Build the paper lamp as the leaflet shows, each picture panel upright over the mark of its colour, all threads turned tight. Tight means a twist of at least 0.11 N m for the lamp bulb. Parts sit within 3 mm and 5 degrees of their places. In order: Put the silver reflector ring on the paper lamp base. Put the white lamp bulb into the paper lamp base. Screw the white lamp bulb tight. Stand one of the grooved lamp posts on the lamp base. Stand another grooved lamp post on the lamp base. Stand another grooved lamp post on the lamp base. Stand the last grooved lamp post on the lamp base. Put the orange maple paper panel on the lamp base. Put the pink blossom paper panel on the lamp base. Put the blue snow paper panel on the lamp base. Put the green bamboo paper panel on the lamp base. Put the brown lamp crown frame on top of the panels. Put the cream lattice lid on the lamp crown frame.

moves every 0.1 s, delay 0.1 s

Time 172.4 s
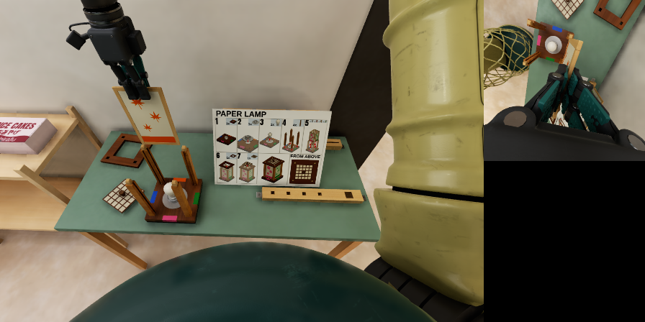C552 R439575361501600500503500600004e557496353 E485552

R500506501
R501506500
R501505500
R500505500
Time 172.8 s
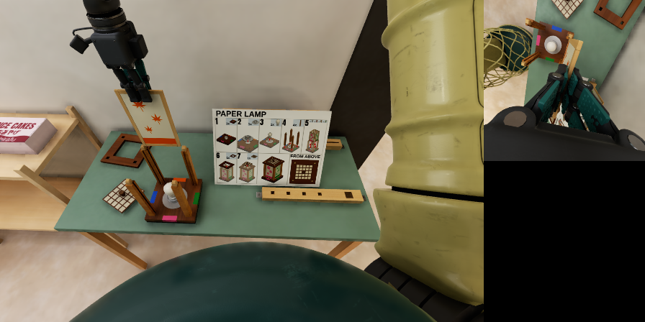C552 R439578361501600500503500600004e557497353 E485552

R499505500
R499506499
R500506499
R500505500
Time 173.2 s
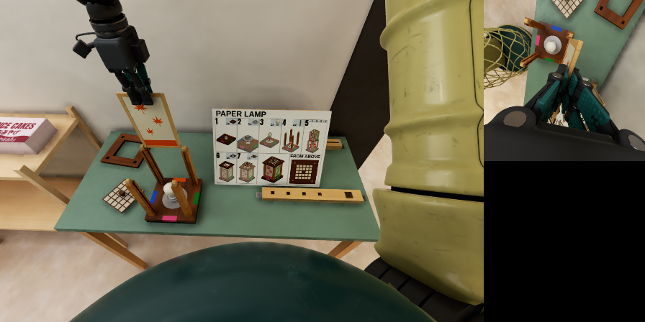C552 R439580361501600500503500600004e557498354 E485552

R500505500
R500505500
R500503500
hold
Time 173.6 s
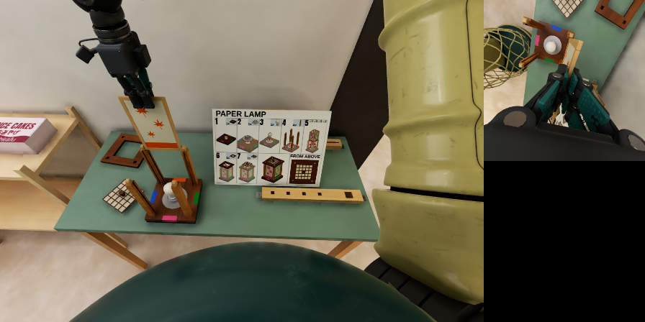C552 R439582362501600500503500600004e556498354 E485552

hold
hold
R500502500e501503502
R500512500e499507505
R500523499e497510507
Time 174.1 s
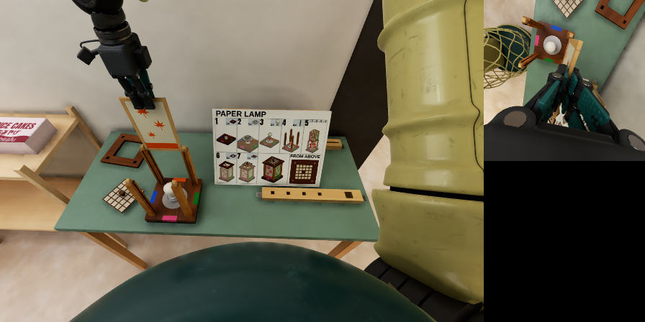C552 R439585362501600500503500600004e556500355 E485552

R500533500e495512508
R500538500e494514509
R500540499e493515509
R500540499e492515509
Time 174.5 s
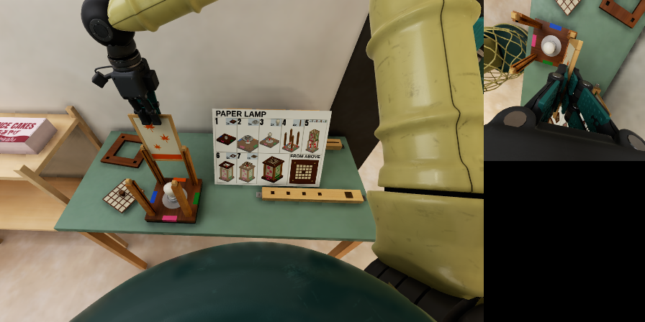C552 R439600362501600500504500600004e553505359 E485552

R500540499e492516510
R500540499e492516509
R500540500e491517509
R500539500e490516508
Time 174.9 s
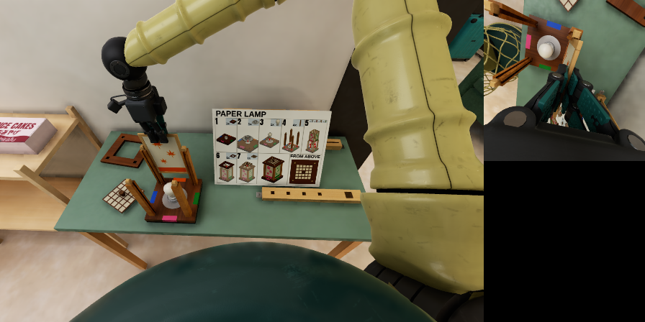C552 R439618362501600500503500600004e549513363 E485552

R500532499e492514507
R500523499e495511505
R500515499
R501510500
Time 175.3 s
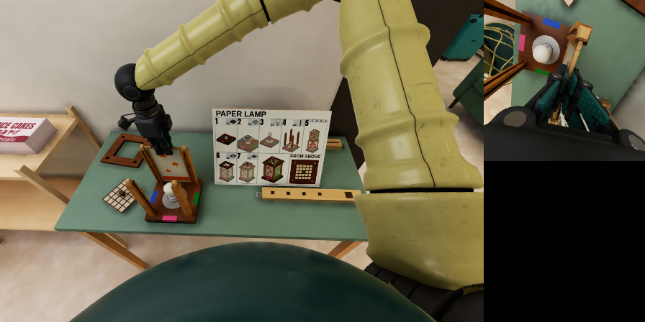C552 R439630361501600500503500600004e547518365 E485552

R500505500
hold
hold
hold
R500499500500500500528
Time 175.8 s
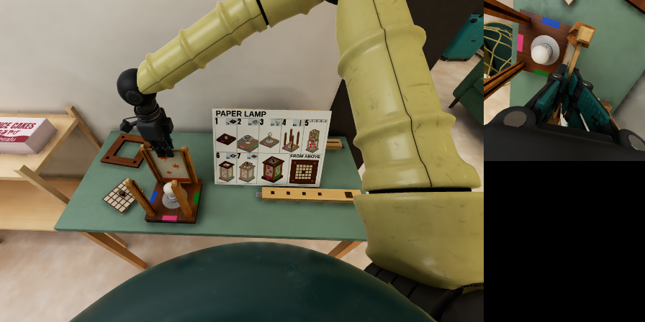C552 R439631362501600500503500600004e546518366 E485552

hold
hold
hold
hold
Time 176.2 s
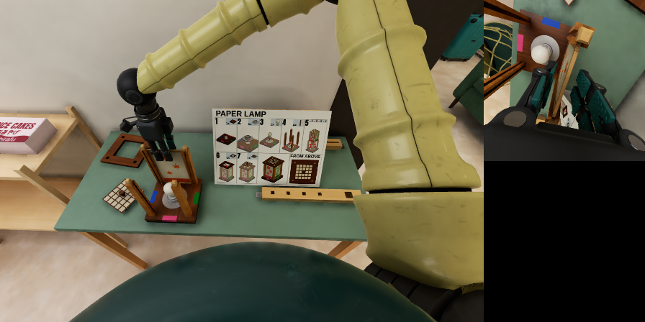C552 R439631362501600500503500600034e546518366 E485552

hold
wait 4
R501501500
hold
hold
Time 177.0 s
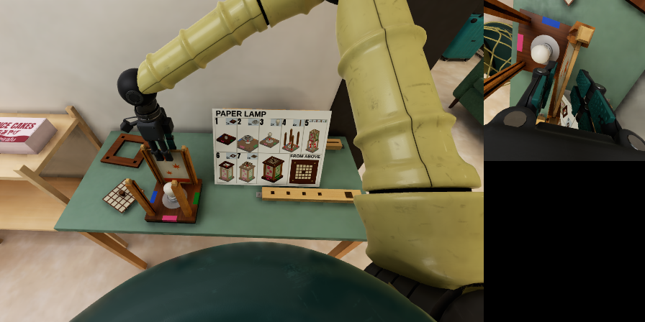C552 R439631362501600500503500600034e546518366 E485552

hold
R499487499
R501473500e508488495
R507462504e518484493
R516459507e527484492
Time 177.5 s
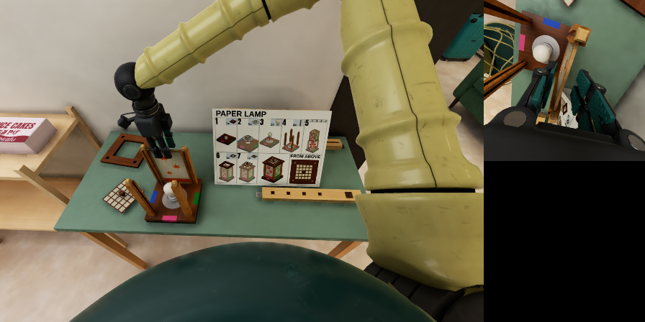C552 R440624362501600500504500600034e551514364 E485552

R528465513e537486492
R539476518e544493494
R545486522e548499495
R547493523e547503495
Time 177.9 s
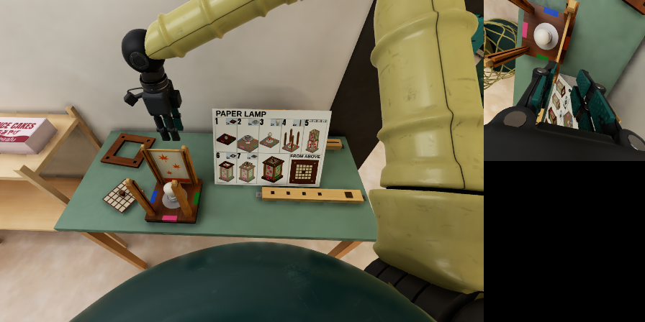C552 R453610368500600500503500600034e569510361 E485552

R547497523e546504494
R547498522e545506494
R547500522e544507493
R547501522e542508491
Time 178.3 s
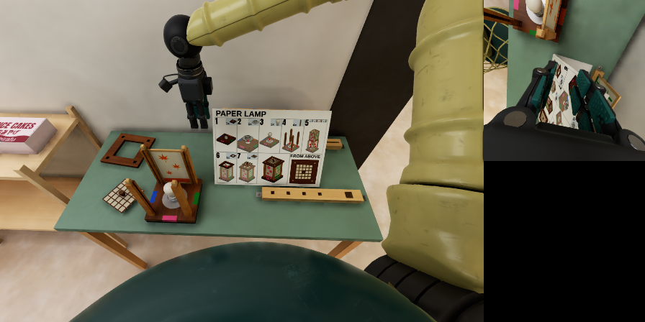C552 R474609378500600500503500600034e589513358 E485552

R547500523e541509489
R546499522e541509488
R546499522e540509487
R547499523e537510487
